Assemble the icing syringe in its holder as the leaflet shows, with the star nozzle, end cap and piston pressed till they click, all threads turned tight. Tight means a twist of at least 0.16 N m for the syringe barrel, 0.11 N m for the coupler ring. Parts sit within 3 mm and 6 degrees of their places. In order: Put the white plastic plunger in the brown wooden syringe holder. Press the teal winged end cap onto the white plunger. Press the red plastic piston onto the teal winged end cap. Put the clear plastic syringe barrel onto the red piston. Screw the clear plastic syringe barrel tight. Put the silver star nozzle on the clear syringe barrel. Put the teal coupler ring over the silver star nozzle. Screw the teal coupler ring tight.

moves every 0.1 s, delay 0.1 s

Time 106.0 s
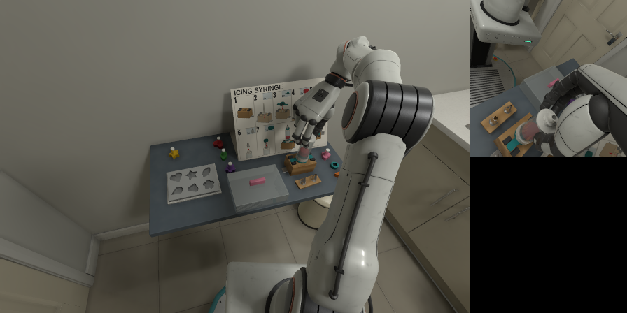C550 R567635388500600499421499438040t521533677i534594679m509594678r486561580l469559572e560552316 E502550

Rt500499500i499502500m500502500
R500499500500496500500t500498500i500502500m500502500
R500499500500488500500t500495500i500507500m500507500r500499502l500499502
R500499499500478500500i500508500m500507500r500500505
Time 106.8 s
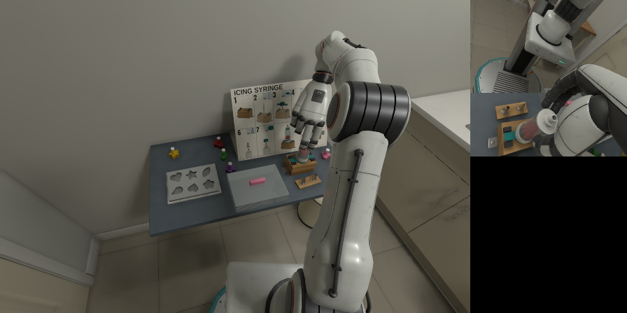C550 R568635388499600501477500403053t521529677i533603678m509603678r486556588l469556579e553554321 E502550

R500500499499448499500t500501500l500500502
R500499498499448499500r500500503l501500502
R501498498500449499500l501500502
R501498499500447499500r500501502l501500502
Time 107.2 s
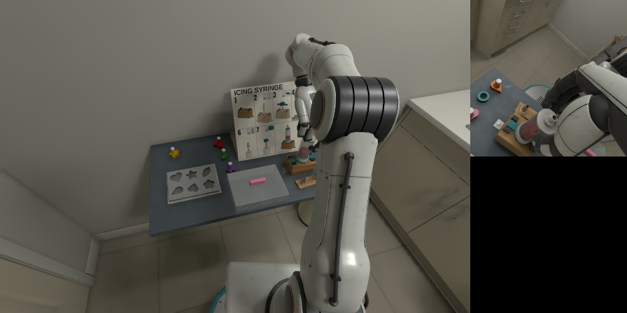C550 R568635388499600500544501410052t522530677i533603678m509603678r486556592l469556581e545549316 E502550

R501499499500449499500r500501502l500500502
R500499499500449499500l500500502
R500499499501448499500l500499502
R500499499501449500500
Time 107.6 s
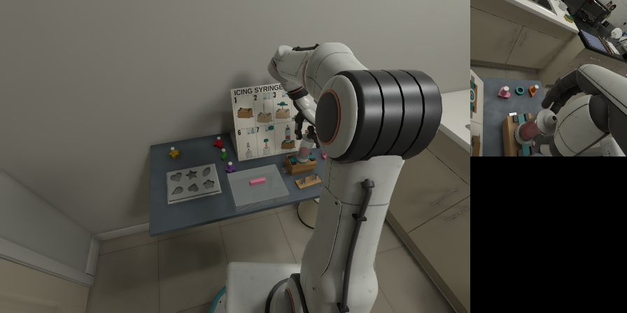C550 R569635388499600500595500468052t522530677i533603678m509603678r486557594l469556584e540538299 E502550

R500499499501449500500
R500499500501450500500
R499499499501454500500
R499499499502459500500
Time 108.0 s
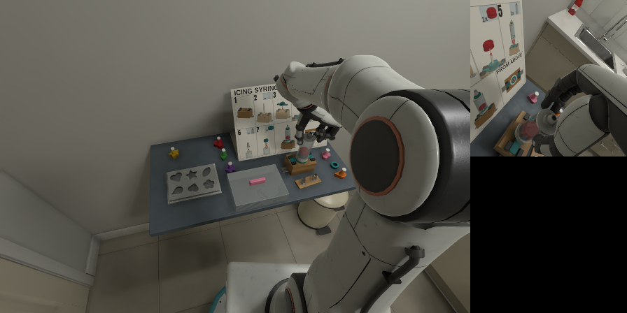C550 R569635389499600498586501551052t522530677i533603678m509603678r486557594l469555585e541529274 E502550

R500499499502465501500
R500499499501469501500
R500498499502477500500
R500498499502482500500
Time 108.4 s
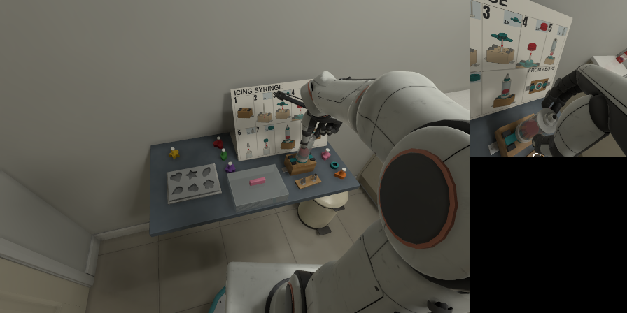C550 R568635389500600499555501584052t522530677i533603678m509603678r486557594l469555585e542529265 E502550

R500499499501483501500
R501500499501483501500
R501500500501483501500
R501499500501483501500
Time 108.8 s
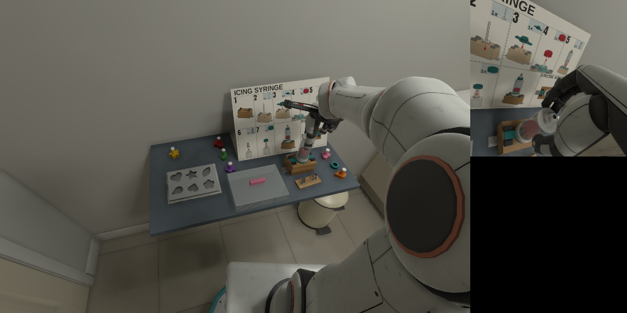C550 R568635389500600499534501594052t522530677i533603678m509603678r486557594l469555585e542529264 E502550

R500499500500483501500
R500499499500483501500
R500499499501484501500
R500499500501483501500
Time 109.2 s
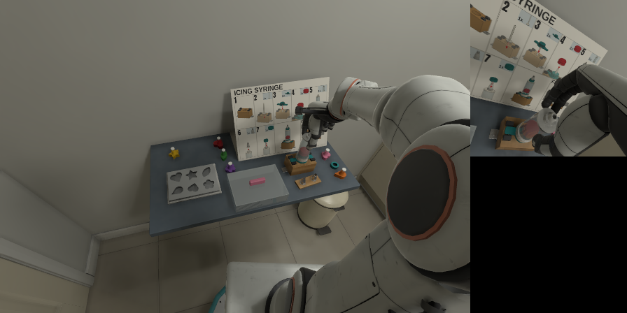C550 R568635389500600499508501600052t522530677i533603678m509603678r486557594l469555585e543529265 E502550

R500499500500483501500
R501500500500480501500
R500500500500476501500
R500500500500474501500
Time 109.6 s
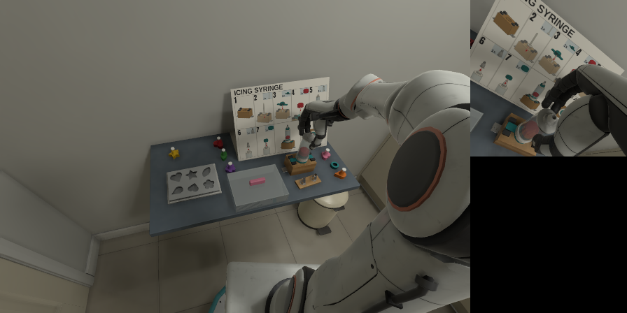C550 R568635389500600499474500597052t522530677i533603678m509603678r486557594l469555585e546529271 E502550

R500499499500473501500
R500500499500468501500
R500500499500461500500
R500500499499456501500
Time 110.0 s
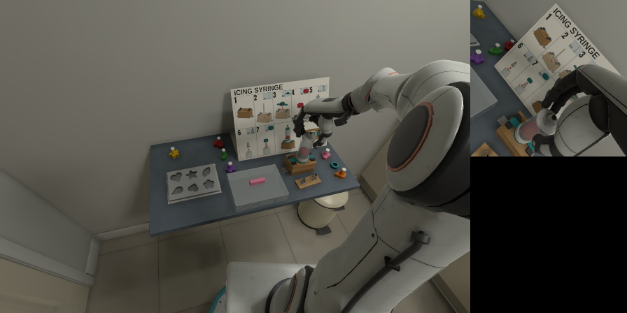C550 R568634389500600500437500578052t522530677i533603678m509603678r486557594l469555585e550531278 E502550

R500500499498452501500
R500501499498455501500
R500501499498464501500
R500500498498477500500
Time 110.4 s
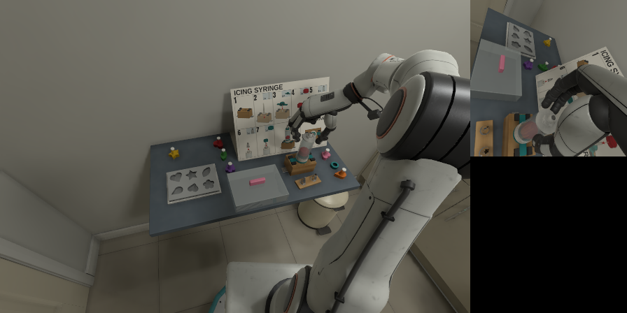C550 R567634389500600501402500521052t522530677i533603678m509603678r486557594l469555585e558538295 E502550

R500500499498489500500
hold
hold
R500499498
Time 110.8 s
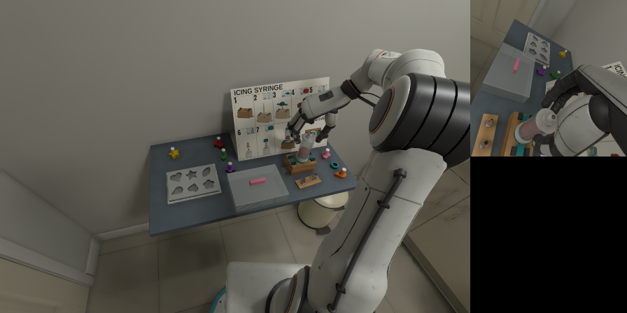C550 R567635389500600500400500506052t522530677i533603678m509603678r486557594l469555585e560542302 E502550

Rt500505500i501496500m500495500
hold
R500500499500501500500t500505500i500496500m500495500
Rt500499500i500496500m500495500
R500499498500501500500i500496500m500495500
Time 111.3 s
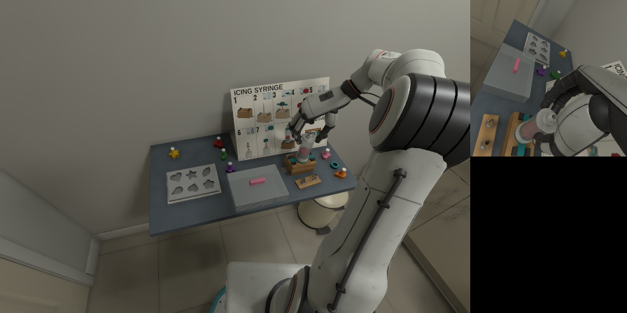C550 R567635389500600499400500507044t522533677i534599678m509598678r486557594l469555585e560542302 E502550

R499499498500502500500i500496501m500495500
R500499499500507500500i500496501m501500500
R501499499501516500500i500495500
R501499499501528500500t500502499i500498499m500498499
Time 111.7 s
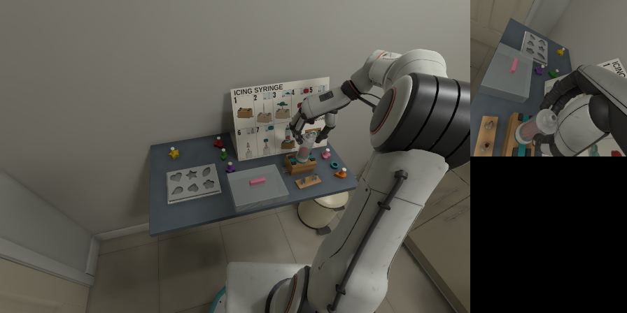C550 R567635389500600499401500512042t521531677i534595679m509594678r486557594l469555585e560541301 E502550

R501499499501541500500t500510498i499495498m499494498r500500498l501501498
R501499499501546500500t501518497i498491498m499490497r500500496l501501496
R501499499501546499500t502524495i498488497m500488496r500500496
R501499499501542499500m500488496r500500496l501501496
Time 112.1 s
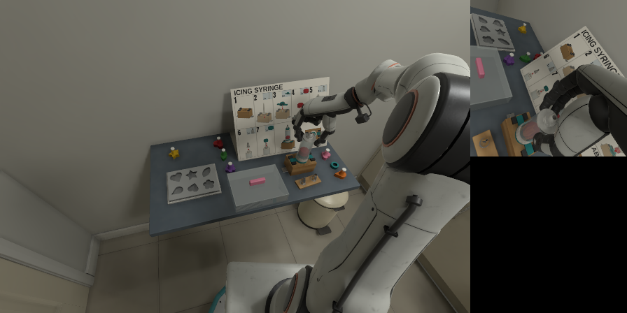C550 R567635389499600498422500562039t521533676i534594678m509594678r486557592l470556583e555534287 E502550

R501499499502536499500r500500496l501501496
R501499498502530499500r500500496
R501499498501526498500r500501496l500501497
R501499498501526498500i498488497r499501496l500501497
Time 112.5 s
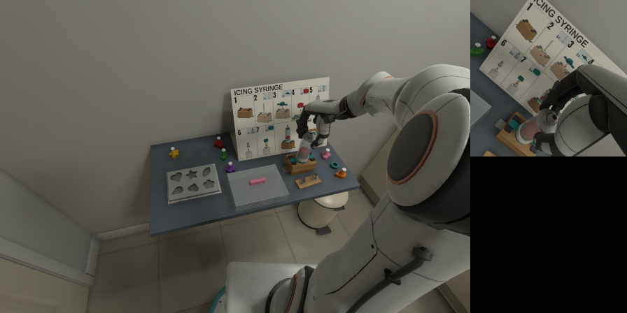C550 R568635389498600499466500594038t521534676i534593678m509594678r486557587l470557578e547530273 E502550

R501499499501523499500
R501499499500519499500r499501496l500501497
R501499498500517499500
R500499498500516499500
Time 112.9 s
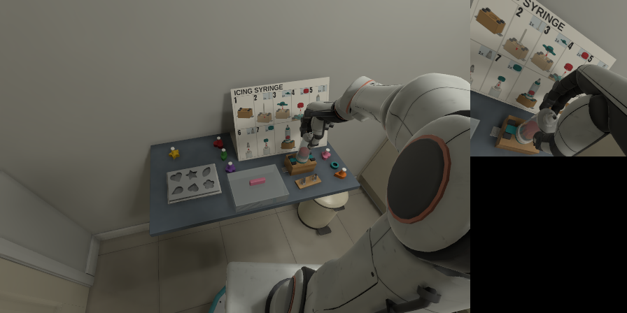C550 R568635389498600499501501600038t522534676i534594678m509594678r486558582l469558574e544529267 E502550

R501499498500517499500t501521495r500502499
R501499499500517499500
R500499499500517499500
R500499498500517499500r500502499
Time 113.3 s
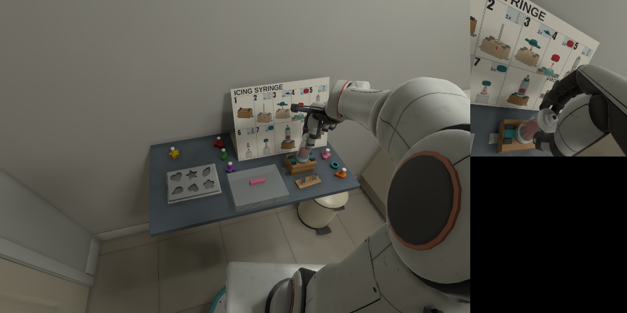C550 R568635389499600500530500596038t522534676i534594678m509594678r486560580l469559573e542529264 E502550

R501499498500518500500
R501499499499518500500
R501499499499518499500
R501499498500520499500
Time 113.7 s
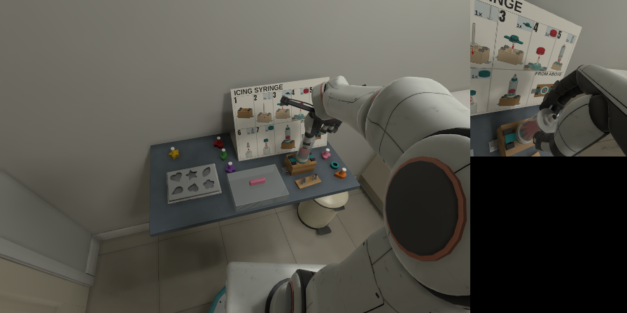C550 R568635389498600500551501586038t522534677i534594678m509594678r486561580l469559573e542529264 E502550

R501499498500527500500
R501499498499533500500
R501499498499538499500
R501499498499544499500t499521495
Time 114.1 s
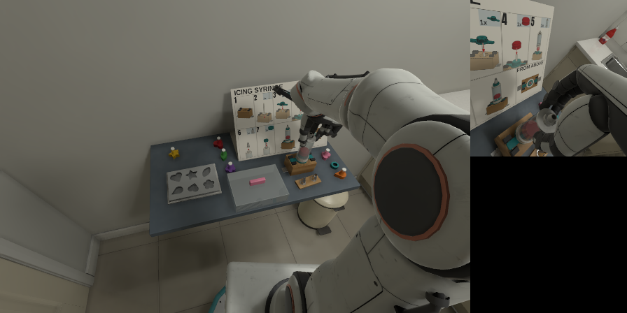C550 R568635389499600501581501559038t523534677i534594678m509594678r486561580l469559573e542529270 E502550

R501499498499548500500
R500499498499550500500
R500499498499552500500
R500499498499550501500
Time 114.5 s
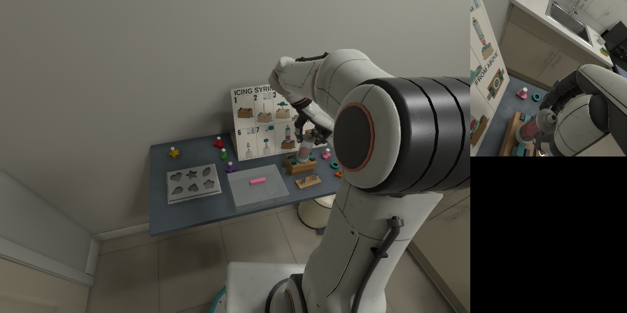C550 R568635388500600502598500482038t521534677i534593678m509594678r486561580l469559573e540535294 E502550

R500499498499552501500
R500499498498552501500
R500499498499552502500
R500499498500552502500
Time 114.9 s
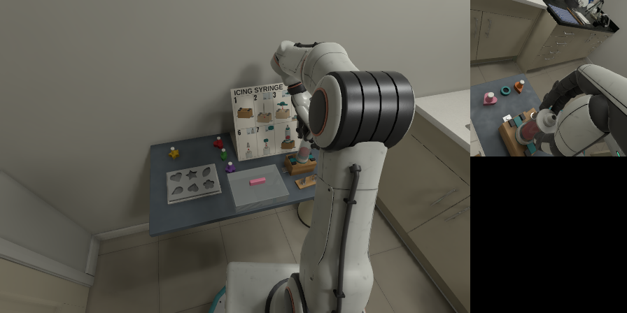C550 R568635388502600501565500424038t521534677i534593678m509593678r486561580l469559573e542544309 E502550

R500499499500552502500
R499499499500551502500
R499499499500551502500
R500499499501546502500
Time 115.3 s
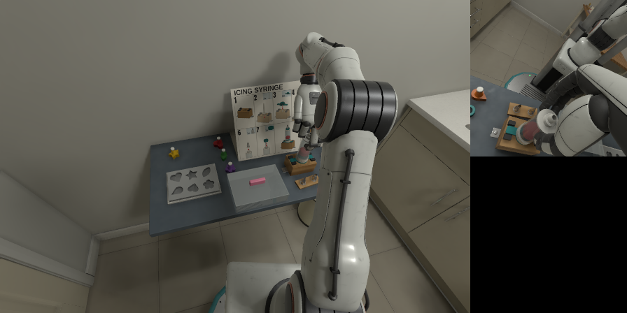C550 R568635388502600500482500402038t521534677i534592678m509593678r486561580l469559573e552554321 E502550

R500499499501543502500
R500499499501537502500
R500499500502530502500t502523495
R500499500502518502500
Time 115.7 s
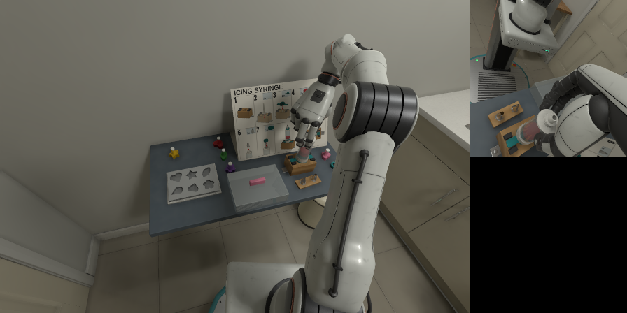C550 R567635388502600498428500430038t520533677i534592678m509593678r486561580l469559573e559553318 E502550

R500499499502506502500
Rt502521495i498490497m500490496l500501499
Rt502516497i499492498m500492497
Rt502514497i499494498m500493497
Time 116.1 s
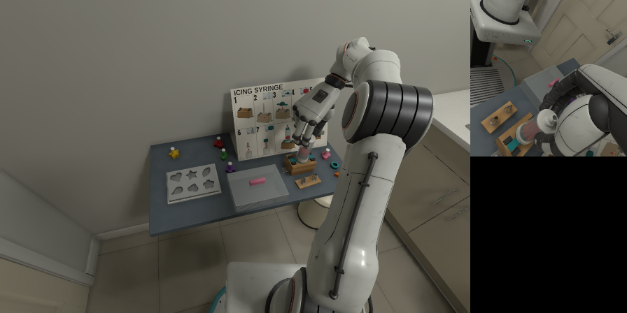C550 R567635388500600499421500438038t520534677i534592678m509594678r486561580l469559572e560552317 E502550

Rt501506499i499497499m500497499l500499500
R500498499500499500500t499500500i499500500m499500500l500499501
Rt500499500i500501500m500501500
R499499499500499500500t500499500i500501500m500501500
